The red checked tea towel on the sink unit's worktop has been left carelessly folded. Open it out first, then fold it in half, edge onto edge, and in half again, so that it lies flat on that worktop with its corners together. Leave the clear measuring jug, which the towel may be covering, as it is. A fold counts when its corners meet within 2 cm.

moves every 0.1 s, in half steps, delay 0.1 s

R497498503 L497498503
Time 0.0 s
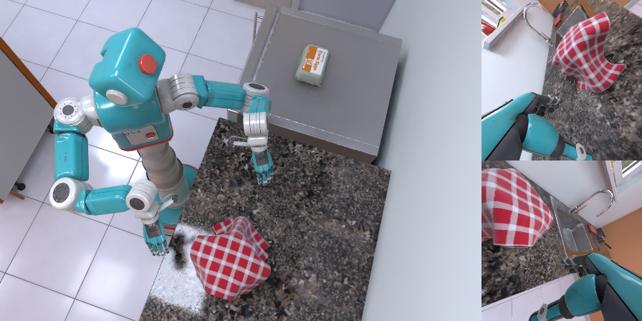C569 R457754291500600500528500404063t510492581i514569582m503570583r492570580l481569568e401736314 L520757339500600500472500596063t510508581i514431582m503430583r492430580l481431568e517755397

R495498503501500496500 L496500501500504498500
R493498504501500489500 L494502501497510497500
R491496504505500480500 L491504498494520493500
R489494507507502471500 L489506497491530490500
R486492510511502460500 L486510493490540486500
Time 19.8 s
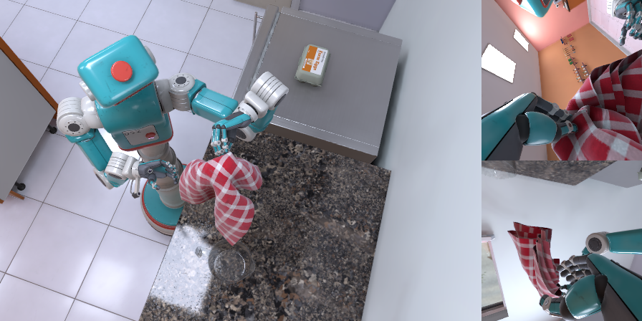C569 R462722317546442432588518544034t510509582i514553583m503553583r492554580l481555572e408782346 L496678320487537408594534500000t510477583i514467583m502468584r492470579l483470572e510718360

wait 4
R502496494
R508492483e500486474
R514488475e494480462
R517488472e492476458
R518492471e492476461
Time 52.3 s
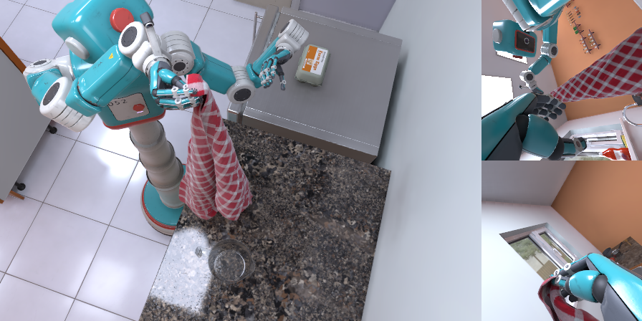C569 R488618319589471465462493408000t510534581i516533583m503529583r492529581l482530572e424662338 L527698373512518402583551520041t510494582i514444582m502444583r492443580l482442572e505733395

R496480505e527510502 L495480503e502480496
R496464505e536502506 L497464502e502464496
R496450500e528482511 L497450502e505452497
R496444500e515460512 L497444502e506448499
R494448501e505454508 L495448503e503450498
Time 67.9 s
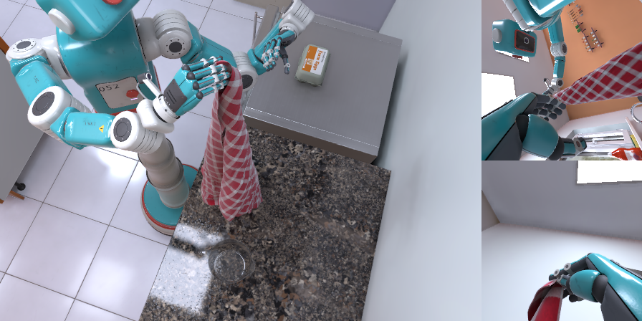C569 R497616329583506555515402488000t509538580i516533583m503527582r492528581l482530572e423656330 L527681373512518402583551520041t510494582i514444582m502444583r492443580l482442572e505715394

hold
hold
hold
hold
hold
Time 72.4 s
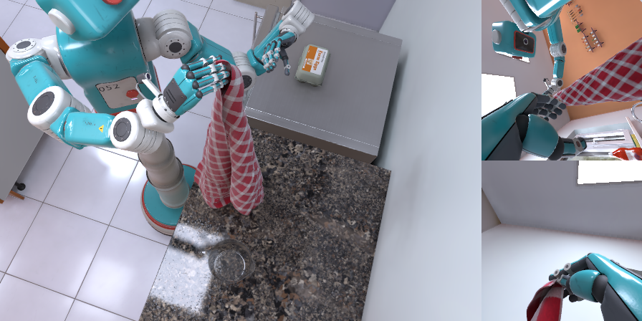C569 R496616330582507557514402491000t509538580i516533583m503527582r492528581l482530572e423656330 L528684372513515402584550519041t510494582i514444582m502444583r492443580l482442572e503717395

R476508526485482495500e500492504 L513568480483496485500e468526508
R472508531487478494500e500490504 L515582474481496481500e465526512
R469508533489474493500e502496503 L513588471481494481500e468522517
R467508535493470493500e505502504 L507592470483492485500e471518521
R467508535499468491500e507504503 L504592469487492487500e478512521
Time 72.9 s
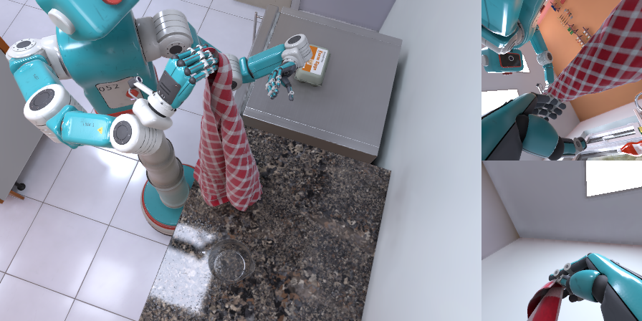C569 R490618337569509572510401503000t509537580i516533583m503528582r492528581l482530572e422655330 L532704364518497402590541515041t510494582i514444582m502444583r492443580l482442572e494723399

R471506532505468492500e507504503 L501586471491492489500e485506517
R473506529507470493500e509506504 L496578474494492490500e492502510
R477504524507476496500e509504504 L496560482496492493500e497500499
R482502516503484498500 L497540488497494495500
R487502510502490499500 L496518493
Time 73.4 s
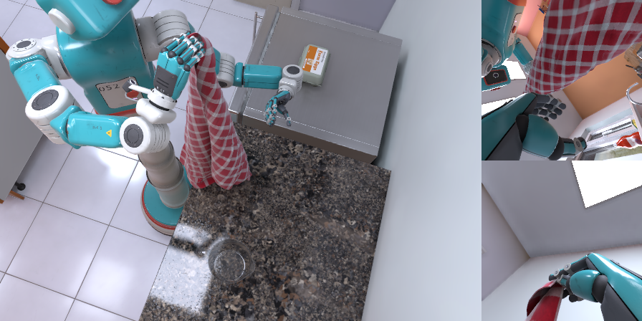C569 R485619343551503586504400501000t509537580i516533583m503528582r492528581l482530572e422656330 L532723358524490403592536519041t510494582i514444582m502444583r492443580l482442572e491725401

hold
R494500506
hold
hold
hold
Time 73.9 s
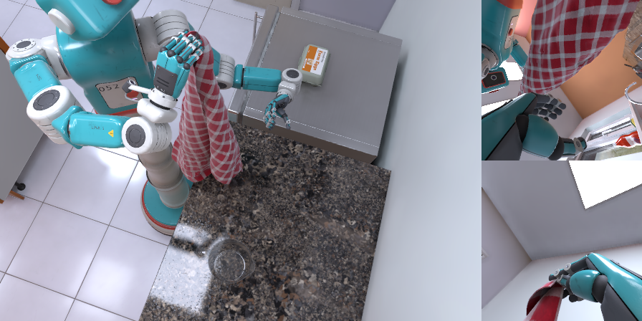C569 R484619344550502587504400500000t509537580i516533583m503528582r492528581l482530572e423656330 L532723358524490403592535519041t510494582i514444582m502444583r492443580l482442572e491725400

hold
hold
Ri494477485
hold
hold
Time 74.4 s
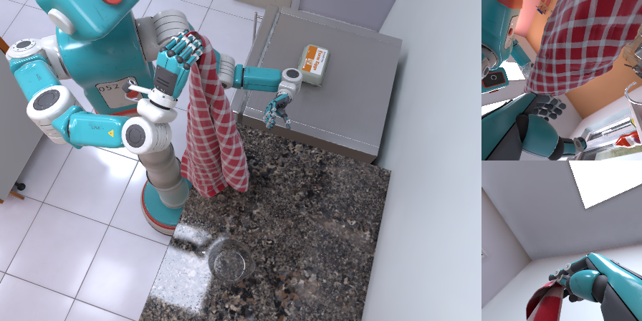C569 R484619344550502587504400500000t509537580i516533583m503528582r492528581l482530572e423656330 L532723358524490403592535519041t510494582i514444582m502444583r492443580l482442572e491725400

hold
hold
hold
hold
hold
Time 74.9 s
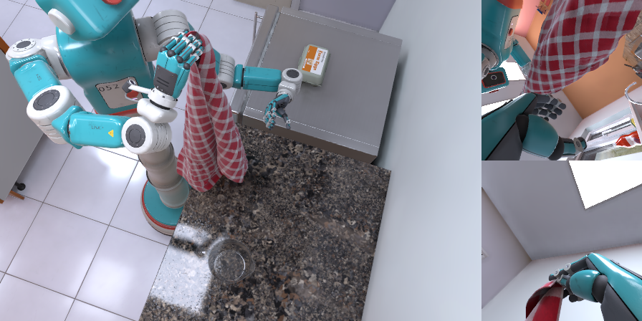C569 R484619344550502587504400500000t509537580i516533583m503528582r492528581l482530572e423656330 L532723358524490403592535519041t510494582i514444582m502444583r492443580l482442572e491725400

hold
hold
hold
hold
hold
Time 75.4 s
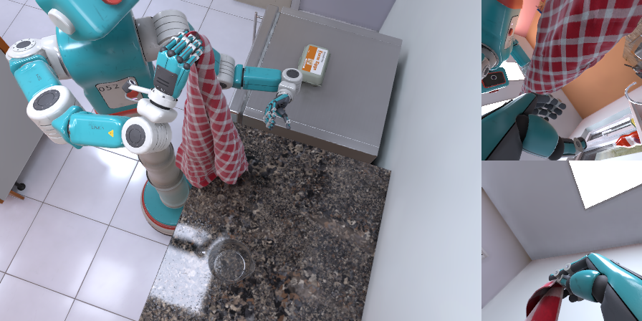C569 R484619344550502587504400500000t509537580i516533583m503528582r492528581l482530572e423656330 L532723358524490403592535519041t510494582i514444582m502444583r492443580l482442572e491725400

hold
hold
hold
hold
hold
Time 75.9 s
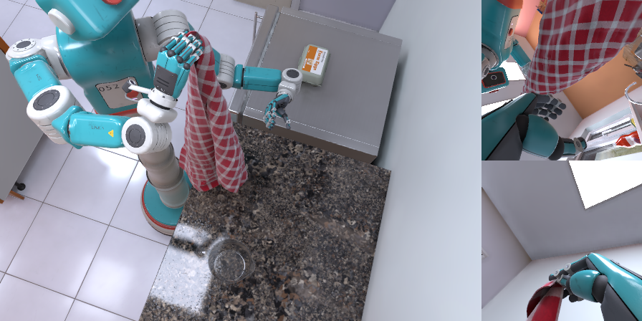C569 R484619344550502587504400500000t509537580i516533583m503528582r492528581l482530572e423656330 L532723358524490403592535519041t510494582i514444582m502444583r492443580l482442572e491725400

hold
hold
hold
hold
hold
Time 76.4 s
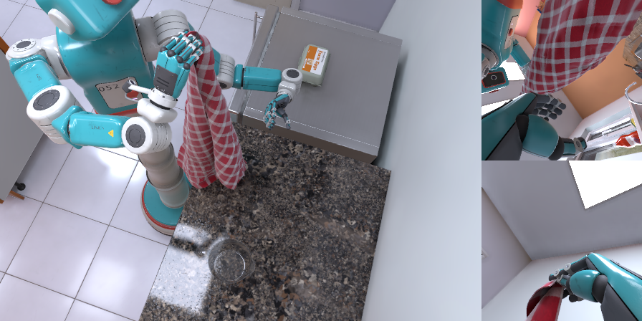C569 R484619344550502587504400500000t509537580i516533583m503528582r492528581l482530572e423656330 L532723358524490403592535519041t510494582i514444582m502444583r492443580l482442572e491725400

L497498502
hold
hold
hold
hold
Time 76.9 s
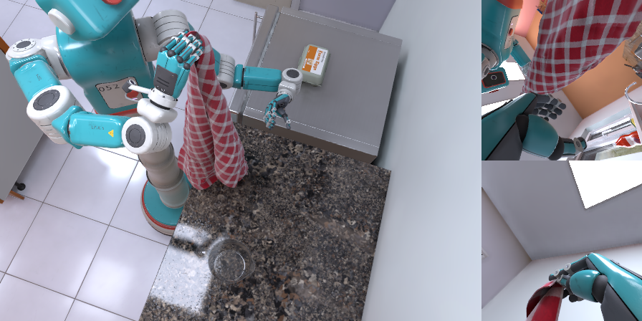C569 R484619344550502587504400500000t509537580i516533583m503528582r492528581l482530572e423656330 L532723358524490403592535519041t510494582i514444582m502444583r492443580l482442572e492725400

hold
hold
hold
hold
hold
hold
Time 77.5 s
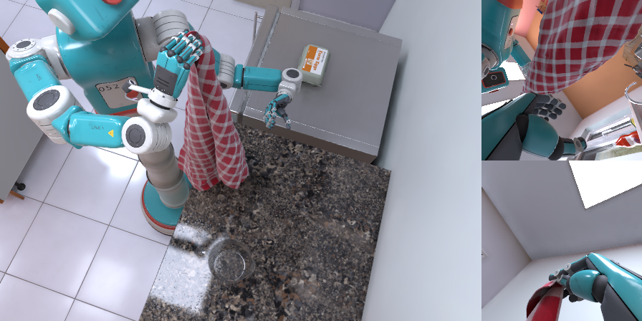C569 R484619344550502587504400500000t509537580i516533583m503528582r492528581l482530572e423656330 L532723358524490403592535519041t510494582i514444582m502444583r492443580l482442572e492725400

hold
hold
hold
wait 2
R494498501498508501500
R494498499498516501500
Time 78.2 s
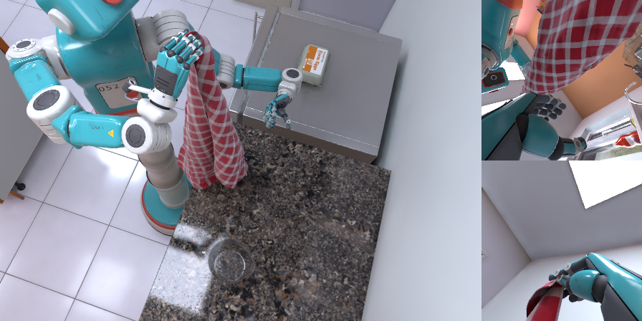C569 R485619344550502587504400500000t509537580i516533583m503528582r492528581l482530572e422656329 L532723358524490403592535519041t510494582i514444582m502444583r492443580l482442572e491725400

R495496492495528503500e469484489
R499496487493538504500
R500494481492550505500
R503492479492558505500
R502492477494564506500
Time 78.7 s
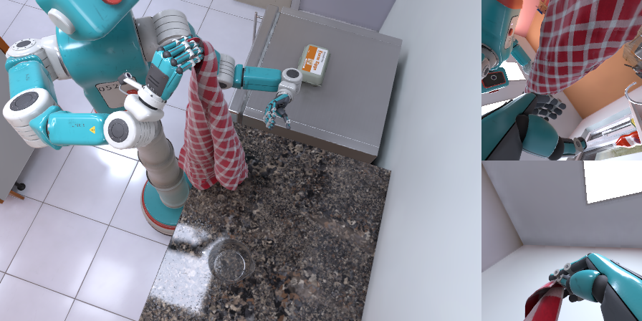C569 R486618339575509565509400503000t509538580i516533583m503528582r492528581l482530572e411652325 L532723358524490403592535519041t510494582i514444582m502444583r492443580l482442572e492725400

R503492479499564506500
R503494479507564503500
R506496482515562502500
R501500478522558501500e570606494
R496496472531558497500e565574514
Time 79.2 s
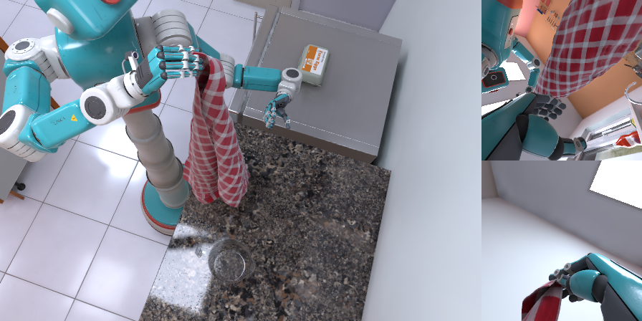C569 R489617333598511517512401492000t509538580i516533583m503528582r492528581l482530572e414668321 L532723358524490403592535519041t510494582i514444582m502444583r492443580l482442572e492724400

R492494472539556490500i494476484e547536518
R491494478541552486500e535510518
R489494479542548483500e531488519
R490496480543548482500e523474518
R492496479543546478500e520462521
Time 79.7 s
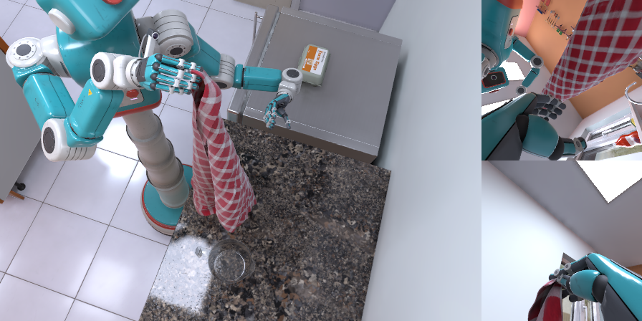C569 R488616325596504474491410457000t510538580i516534583m503527582r492528581l482530572e423670326 L532723358524490403592535519041t510494582i514444582m502444583r492443580l482442572e491725400

R491498478541544475500e519456523
R487498475535542469500e515456524
R482500476528540461500e512460523
R478500476517534459500e510470520
R480500479507526462500e507478515
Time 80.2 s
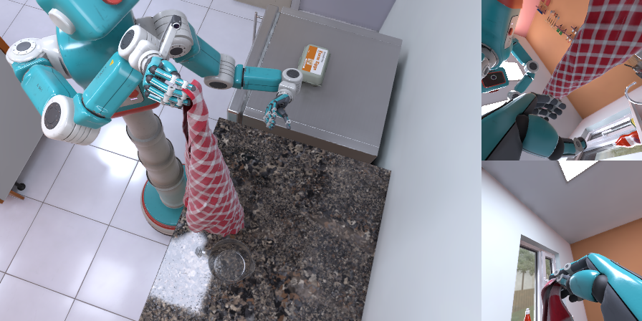C569 R486616317579492440450435443000t510538580i516534583m503527582r492528581l482530572e426660331 L532723358524490403592535519041t510494582i514444582m502444583r492443580l482442572e491725400

R483500485503516470500e507486512
R487500491502510480500e506492510
R491500496501506490500
hold
hold
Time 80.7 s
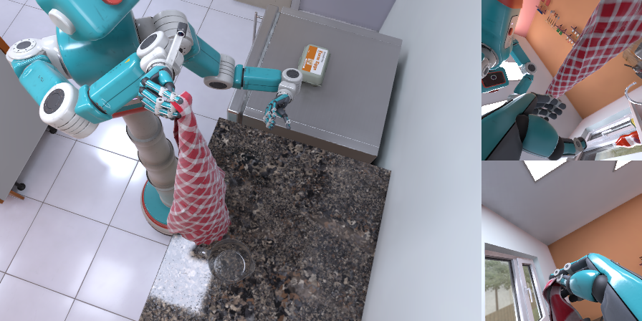C569 R483616313569479431432447449000t510538580i516534583m503527582r492528581l482530572e427657333 L532723358524490403592535519041t510494582i514444582m502444583r492443580l482442572e491725400

R495500503
hold
hold
hold
hold
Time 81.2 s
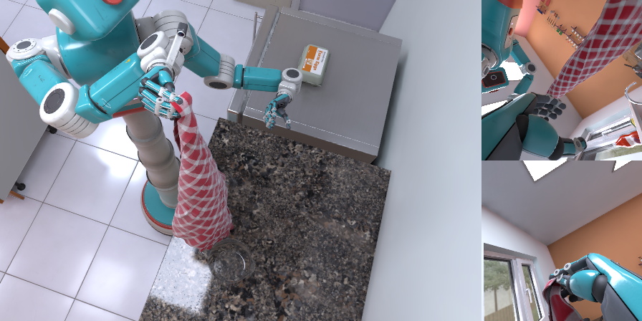C569 R483616314569479431432447449000t510538580i516534583m503527582r492528581l482530572e427658333 L532723358524490403592535519041t510494582i514444582m502444583r492443580l482442572e491725400

hold
hold
hold
hold
hold
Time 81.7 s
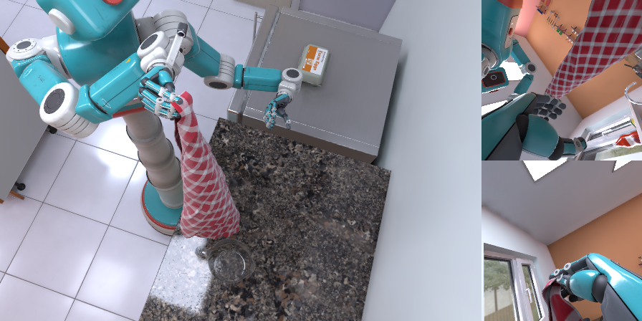C569 R483616314569479431432447448000t510538580i516534583m503527582r492528581l482530572e427658333 L532723358524490403592535519041t510494582i514444582m502444583r492443580l482442572e491725400

hold
hold
hold
hold
hold
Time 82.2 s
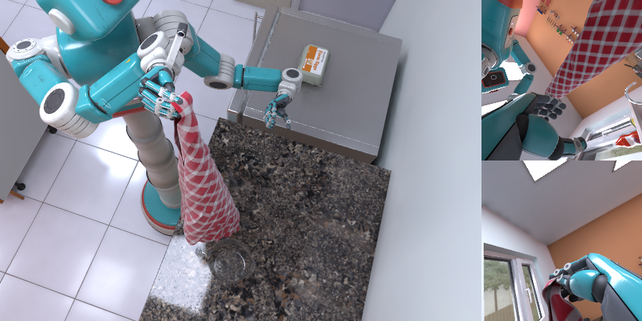C569 R483616314569479431432447448000t510538580i516534583m503527582r492528581l482530572e427658333 L532723358524490403592535519041t510494582i514444582m502444583r492443580l482442572e491725400

hold
hold
hold
hold
hold
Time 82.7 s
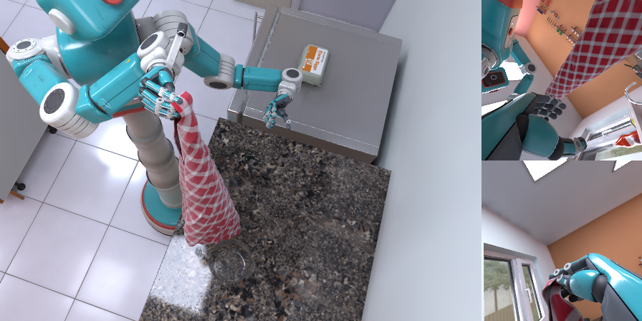C569 R483616314569479431432447448000t510538580i516534583m503527582r492528581l482530572e427658333 L532723358524490403592535519041t510494582i514444582m502444583r492443580l482442572e491725400

hold
hold
hold
hold
hold
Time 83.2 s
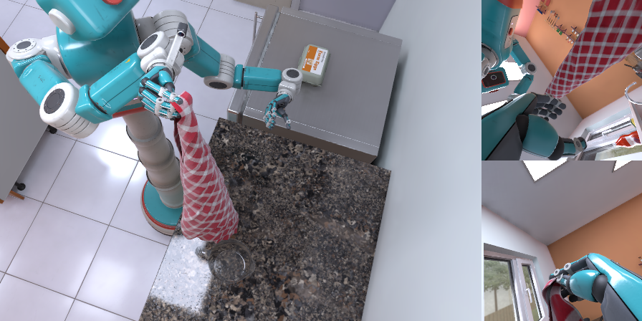C569 R483616314569479431432447448000t510538580i516534583m503527582r492528581l482530572e427658332 L532723358524490403592535519041t510494582i514444582m502444583r492443580l482442572e491725400

hold
hold
hold
hold
hold
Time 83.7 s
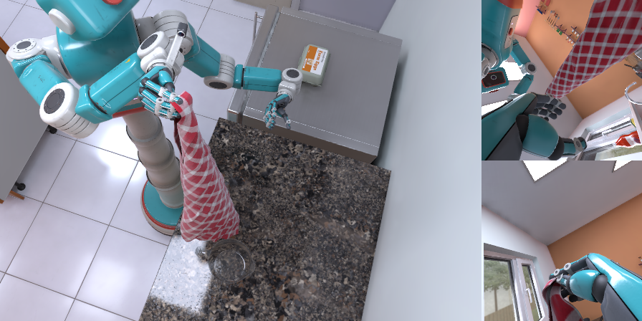C569 R483616314569479431432447448000t510538580i516534583m503527582r492528581l482530572e427658332 L532723358524490403592535519041t510494582i514444582m502444583r492443580l482442572e491725400

hold
hold
hold
hold
hold
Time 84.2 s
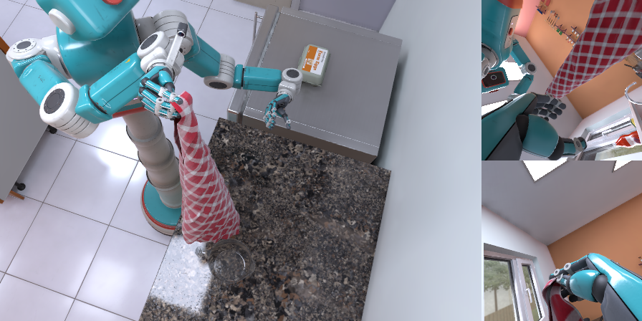C569 R483616314569479431432447448000t510538580i516534583m503527582r492528581l482530572e427658333 L532723358524490403592535519041t510494582i514444582m502444583r492443580l482442572e491725400

hold
hold
hold
hold
hold
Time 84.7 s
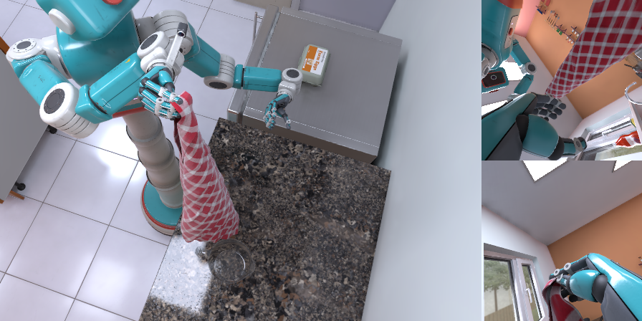C569 R483616314569479431432447448000t510538580i516534583m503527582r492528581l482530572e427658333 L532723358524490403592535519041t510494582i514444582m502444583r492443580l482442572e491725400

hold
hold
hold
L497500495504500502500
L502506485510498505500
L506512472519496507500e511492498
